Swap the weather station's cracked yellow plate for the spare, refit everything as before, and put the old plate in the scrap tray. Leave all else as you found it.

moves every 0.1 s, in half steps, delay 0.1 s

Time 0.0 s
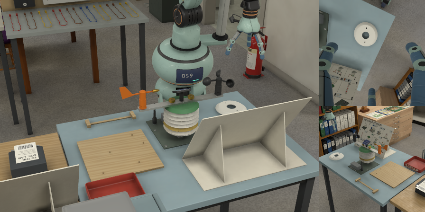C529 R593673677500600501598500521142t500418647i571541647m429541647e553583749

hold
R500494500
R500482500
R500466500
R500448500
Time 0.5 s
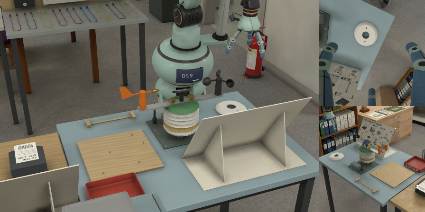C529 R593670677500600501598500520142t500418647i571541647m429541647e553582749

R500448500
R500464500
R500480500
hold
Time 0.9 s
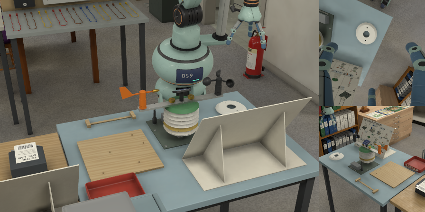C529 R593661677500600501598500520142t500418647i571541647m429541647e552581751

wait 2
B500499500
B501497501
B503494501
B504491502
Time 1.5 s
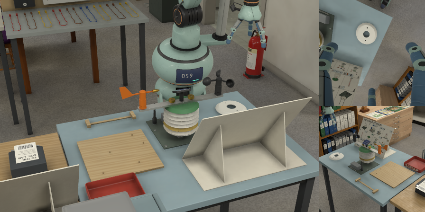C529 R593660677499600501598500521142t500418647i571541647m429541647e551581751

B506488503
B507485503
B508482504
B509480504
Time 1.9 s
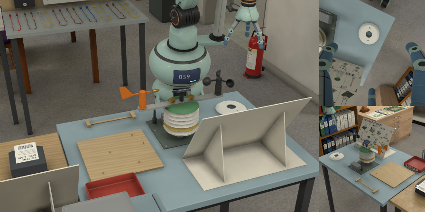C529 R589661674499600501598500521142t500418647i571541647m429541647e547581748

B510477505
B511475505
B513473506
B514471507
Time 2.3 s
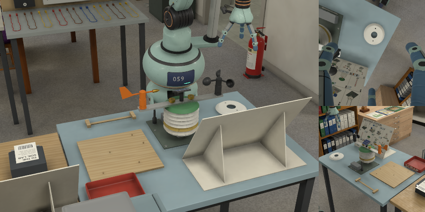C529 R582661669499600501597500523142t500418647i571541647m429541647e539581742

B514468507
B515467507
B516465507
B516464508
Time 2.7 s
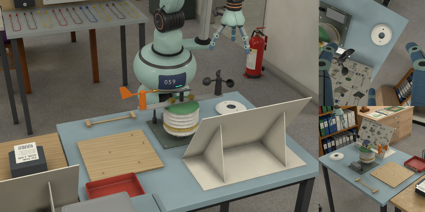C529 R572660661499600501597500525142t500418647i571541647m429541647e528581733

B517463508
B517463508
B518462508
B518462508
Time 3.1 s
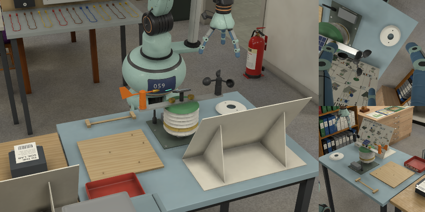C529 R560660651499600501596500527142t500418647i571541647m429541647e514581722

B518461509
B518460509
B517461508
B517462508
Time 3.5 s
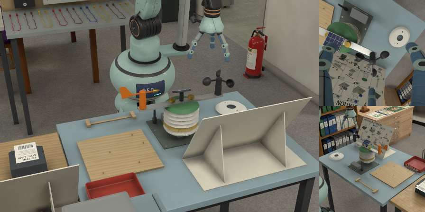C529 R549661640499600501596500530142t500418647i571541647m429541647e501581710

B517463508
B517464508
B517464508
B515466507
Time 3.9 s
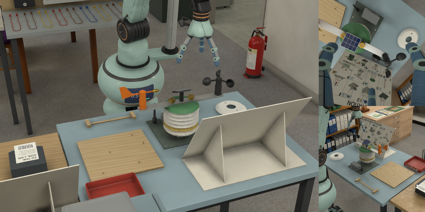C529 R538661629499600500595500532142t500418647i571541647m429541647e488581698

B514468507
B514470507
B513472506
B512474506
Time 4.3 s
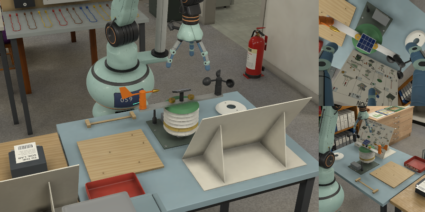C529 R528660620499600500594500534142t500418647i571541647m429541647e477581688

B511475505
B510478505
B509481504
B508483504
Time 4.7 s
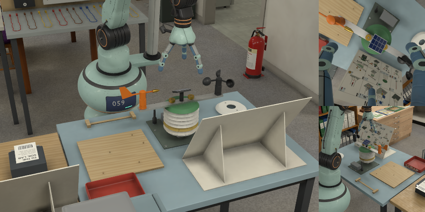C529 R521660613499600501593500536142t500418647i571541647m429541647e469581680

B506486503
B505489502
B503493501
B502495501
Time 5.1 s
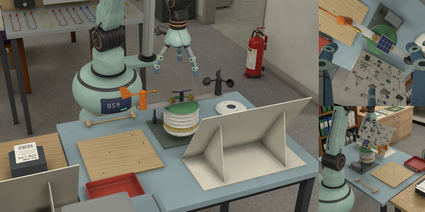C529 R517660608500600501593500536142t500418647i571541647m429541647e464581675

hold
hold
hold
hold
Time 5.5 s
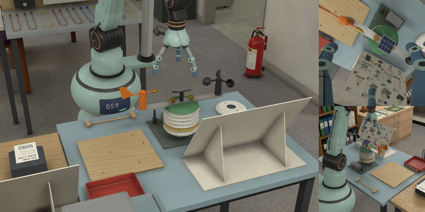C529 R516661607499600501593500537142t500418647i571541647m429541647e463581674

hold
hold
R501500502t500512500i490494500m510494500
R501502504498500499500
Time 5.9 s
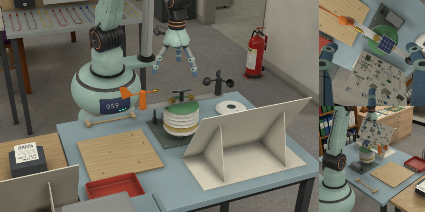C529 R516661608499600501593500537142t500418647i571541647m429541647e463581674

R504504505496500499500t500511500i491495500m509495500
R504504507495500497500t500507499i491495499m509495499
R505506509493500496500t500506500i491495500m509495500
R505506511491500496500t500505500i491495500m509495500
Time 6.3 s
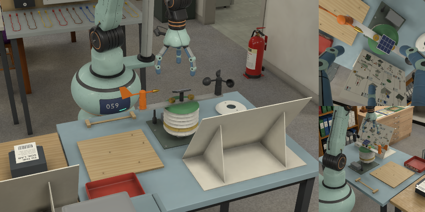C529 R517661609500600498593500537120t500432647i559534647m441534647e462581676

R506508515488500495500t500506500i490494500m510494500
R507510517486500494500t500507500i490494500m510494500
R507512519484500494500t500508500i496498500m504498500
R508514521481500493500t500508500i496498500m504498500
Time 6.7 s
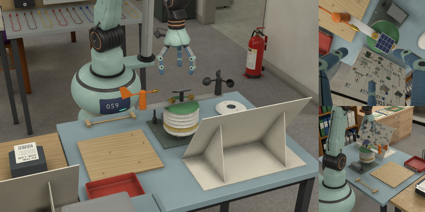C529 R518663611504599489593500536096t500440647i547527647m453527647e459578681

R509518524479500491500t500508500
R508522527479500493500t500501500i492495499m508495499
R508524527483500492500t500518498i471483493m529483493
R507524525486500494500t500504500i495497500m505497500
